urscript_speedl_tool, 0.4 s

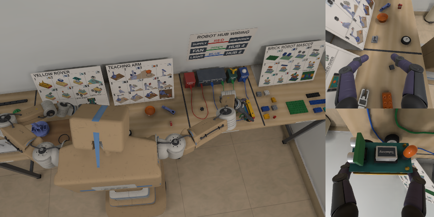R 562 1336 618, 75 66 8, -13 3 99, 125, tips 0 -73 146, 0 69 147. L -386 1310 583, 72 66 21, 27 1 -96, 54, tips 0 35 146, 0 -35 147. Base. Camera 1437, 0 91 42, 100 -1 0

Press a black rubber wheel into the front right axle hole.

speedl(in_tool([0.000, -0.002, 0.004, 0.02, 0.01, 0.01]), a=5) # right
rq_move(31) # right
set_thumb([0.000, 0.000, 0.000]) # right
set_index([0.000, 0.000, 0.000]) # right
speedl(in_tool([0.000, 0.000, 0.000, 0.00, 0.00, 0.00]), a=5) # left
rq_move(147) # left
set_thumb([0.000, 0.000, 0.000]) # left
set_index([0.000, 0.000, 0.000]) # left
set_base([0.000, 0.000, 0.000])
